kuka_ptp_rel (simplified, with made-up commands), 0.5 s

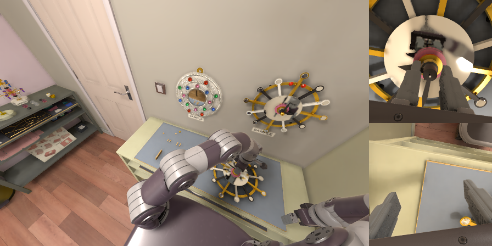R joints 41 18 29 115 1 17 -62, 292 -390 915, 0 0 -100, -34 94 0, 94. L joints -39 49 25 60 2 48 110, 445 -128 887, -4 0 -100, -95 30 3, 29. Torso joints 731. Base. Camera 17 31 1609, 64 29 -71, 41 -91 0

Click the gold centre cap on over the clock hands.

R: PTP_REL {A1 -0.08, A2 -0.02, A3 -0.01, A4 0.01, A5 -0.07, A6 0.02, A7 0.14}
L: PTP_REL {A1 5.92, A2 -6.76, A3 2.21, A4 5.76, A5 -1.82, A6 -1.83, A7 -5.59}
